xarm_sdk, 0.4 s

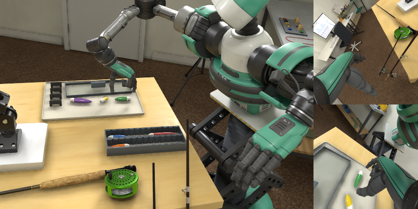R 384 -304 798, 1 0 -100, -95 30 -1, 48, tips 15 3 125, 15 90 125, 6 43 74, -10 40 66, -22 39 59. L 387 400 968, 0 1 -100, -100 0 0, 96, tips 15 12 123, 21 -106 124, 4 -106 125, -13 -107 122, -28 -104 102. Base. Camera 867 733 1428, -45 -73 -52, -87 48 9
right.set_servo_cartesian([383.7, -304.3, 798.3, -179.6, 0.3, -107.7])
right.set_gripper_position(428)
right.move_thumb(15.1, 3.2, 124.5)
right.move_index(15.1, 89.9, 125.4)
right.move_middle(5.9, 43.2, 74.4)
right.move_ring(-9.6, 40.4, 65.7)
right.move_little(-21.6, 38.7, 59.1)
left.set_servo_cartesian([387.1, 399.8, 967.7, 180.0, 0.5, -90.2])
left.set_gripper_position(850)
left.move_thumb(15.1, 12.0, 123.1)
left.move_index(21.1, -105.7, 124.2)
left.move_middle(4.0, -106.2, 125.3)
left.move_ring(-12.5, -106.9, 121.6)
left.move_little(-28.1, -104.4, 102.2)
base.move(0.0, 0.0, 0.0)

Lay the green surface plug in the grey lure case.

right.set_servo_cartesian([383.8, -305.4, 764.8, -179.6, 0.2, -107.7])
right.set_gripper_position(427)
right.move_thumb(15.1, 3.3, 124.6)
right.move_index(15.6, 90.1, 125.9)
right.move_middle(5.9, 43.2, 74.3)
right.move_ring(-9.6, 39.9, 65.1)
right.move_little(-21.4, 38.7, 59.2)
left.set_servo_cartesian([387.1, 399.7, 967.6, 179.9, 0.5, -90.2])
base.move(-0.1, -0.1, 0.0)
